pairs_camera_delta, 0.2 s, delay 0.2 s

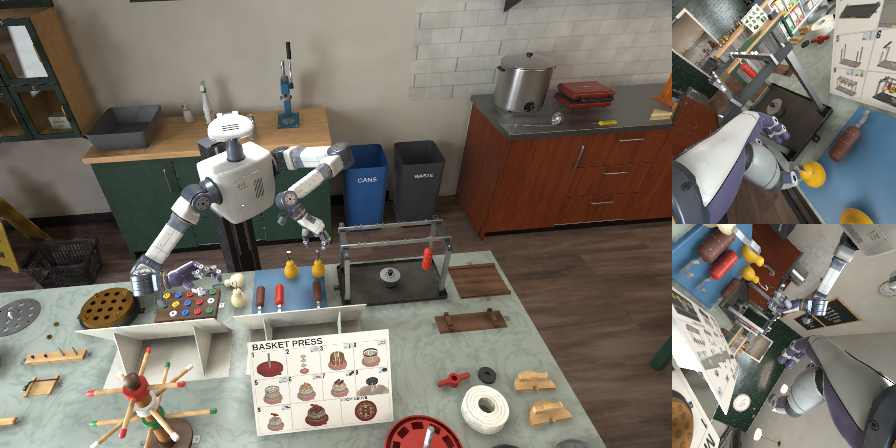R -410 199 1348, 90 26 -35, 44 -57 69, 50, tips 15 14 124, 24 79 125, 6 79 125, -10 40 66, -21 39 60. L -82 87 1636, 6 81 59, -96 -12 26, 50, tips 15 -14 125, 24 -79 126, 7 -80 125, -10 -40 66, -21 -39 60. Base. Camera 1274, -3 -78 -62

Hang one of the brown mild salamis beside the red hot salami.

R: position x=+0 y=+0 z=+0 rotation rx=+0.0 ry=+0.0 rz=-0.1 grip=+1 thumb thumb_x=-1 thumb_y=+0 thumb_z=+0 ring ring_x=+0 ring_y=+0 ring_z=+0 little little_x=+0 little_y=+0 little_z=+0 | L: position x=+3 y=+101 z=-10 rotation rx=+0.9 ry=-12.7 rz=-8.0 grip=-1 thumb thumb_x=+0 thumb_y=+0 thumb_z=+0 index index_x=+0 index_y=+0 index_z=+0 middle middle_x=+0 middle_y=+0 middle_z=+0 ring ring_x=+0 ring_y=+0 ring_z=+0 little little_x=+1 little_y=+0 little_z=+0
